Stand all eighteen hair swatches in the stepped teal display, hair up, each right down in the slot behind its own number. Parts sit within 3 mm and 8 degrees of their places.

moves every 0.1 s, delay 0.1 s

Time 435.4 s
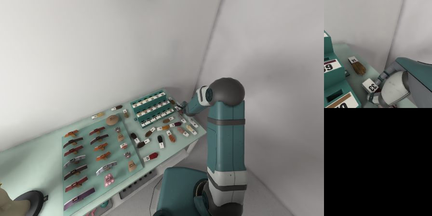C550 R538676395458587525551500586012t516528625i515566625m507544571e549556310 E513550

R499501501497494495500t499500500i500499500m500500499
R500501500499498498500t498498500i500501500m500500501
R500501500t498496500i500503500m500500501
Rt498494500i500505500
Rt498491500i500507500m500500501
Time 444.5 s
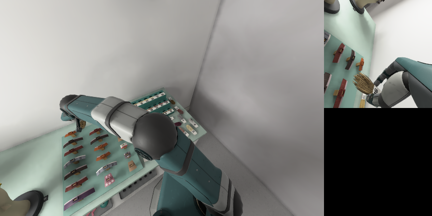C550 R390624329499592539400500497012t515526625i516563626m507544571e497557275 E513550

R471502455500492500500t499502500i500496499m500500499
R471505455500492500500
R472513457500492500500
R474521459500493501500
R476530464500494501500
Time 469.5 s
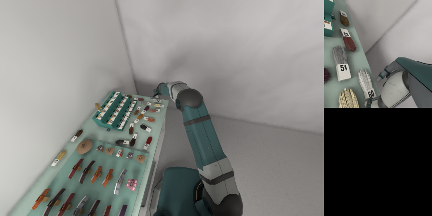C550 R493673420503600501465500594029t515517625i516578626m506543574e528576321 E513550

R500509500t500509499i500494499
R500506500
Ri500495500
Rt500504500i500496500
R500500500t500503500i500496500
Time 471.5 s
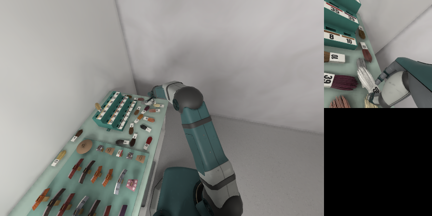C550 R479667404503600502454499589011t515529624i515567626m506544570e523564311 E513550

R465496461500492500500
R465497461500491500500
R466498461499491500500
R466500461499492500500
R465500460499491500500
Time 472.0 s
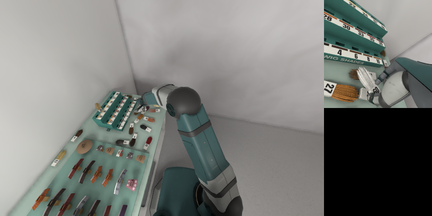C550 R461666383503600503441500581011t515529624i515567626m506544570e517558301 E513550

R465500460500491500500
R465499460500491500500
R466500460500491500500
R465500460500491500500
R465500460499491500500
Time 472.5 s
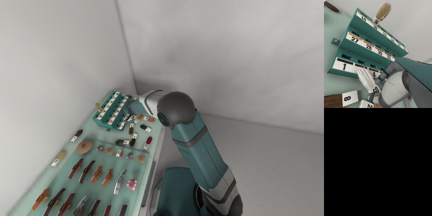C550 R443666362503600503428500569011t515529624i515567626m506544570e510556293 E513550

R465500460499491500500
R465501460500491500500
R467503461500491500500
R472512467500492500500
R479520475500495500500
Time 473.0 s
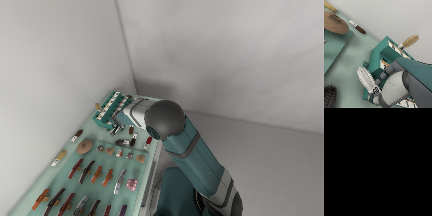C550 R425667342503600503417500556011t515529624i515567626m506544570e502558287 E513550

R488522486500497501500
R495518494501498500500
R499511497505492498500
R499504497509486496500
R499501497512482495500
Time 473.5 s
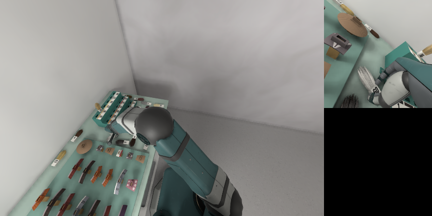C550 R420676337504600509411500546011t515529624i515567626m506544570e498562287 E513550

R500501497513481495500
R501502497514481496500
R501502497515481496500
R501502497515482497500
R501502497515484499500
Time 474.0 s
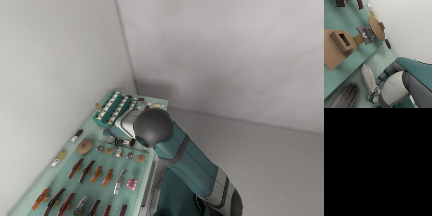C550 R420676337505593536401500513011t515529624i515567626m506544570e497561285 E513550

R502502497514487500500
R502502498512490500500t501502500i500498500
R501501499507494500500t500501500i500499500
Rt500499500i500501500
Rt500496500i500503500
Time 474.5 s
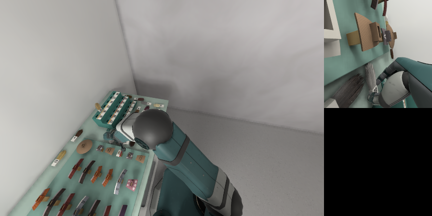C550 R421676336497584554400500494011t515529624i515567626m506544570e497560284 E513550

Rt500494500i500505500
Rt500492500i500507500m500500502
Rt500495500i500506500
Ri500505500m500500502
R500500500499500500500m500500502
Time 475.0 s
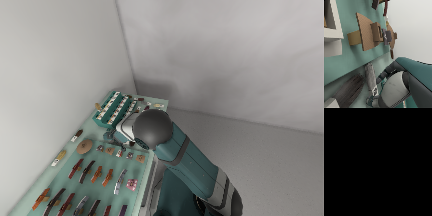C550 R421676336497584554400500494022t514521624i515574626m506543572e497560284 E513550

R500500501496503500500t501500500m500500502
R499500502493507500500i500500499
R500499503490509501500i500499500
R500499503489511501500t501502500i500497500
R500499503488512501500t501503500m500500498
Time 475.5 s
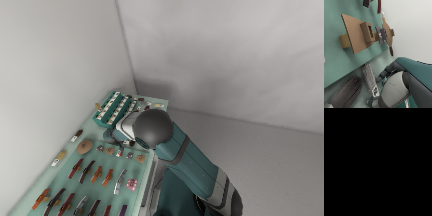C550 R421676337501590544400499505023t514521624i515575625m506543574e498561285 E513550

R500499503489512501500m500500497
R500499503490511501500t501498500m500500501
R499500503492509501500
R499500502496505501500t501497500
hold
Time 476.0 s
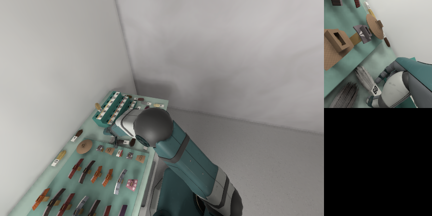C550 R420676337506596526403500524022t515521624i515573625m506543574e498561286 E513550

R501500500500500500500
hold
R500500500
R499501499
R499501498t500504500i500495500
hold
Rt500505500i500495500
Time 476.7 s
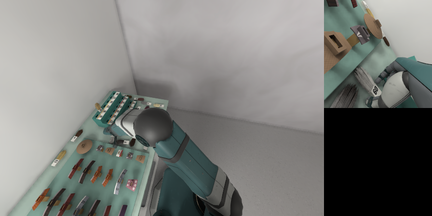C550 R420676337506596526403500525020t515522624i515571625m506543574e497561286 E513550

Rt500504500i500494500
Rt500504500
Rt500504500i500494500
Rt501504500i501493500
Rt500504500i501493500
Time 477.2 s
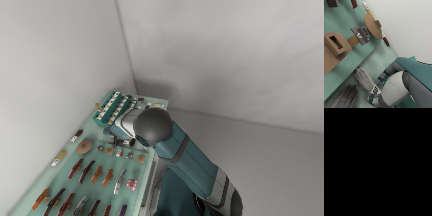C550 R420676337506596526403499525012t515528624i515565626m506543574e497561286 E513550

Rt500501500i500496499
Rt500505499i501493498m500500499
Rt501509497i502489496m500500497
Rt501511497i502489496
R501500500t501512497i502488497m500500497
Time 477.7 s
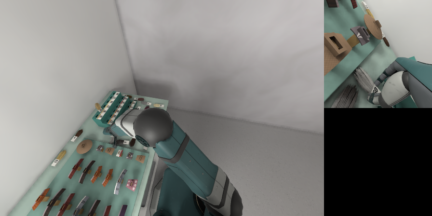C550 R420676337506596526403499525010t515528624i515562626m506544573e497561286 E513550

R500494500t501511497m500500497
R500486501t501510498i501490498m500500497
R499476505499503501500t501506499i501494498m500500497
R499469511498506504500m500500497
R497463521496513509500m500500497
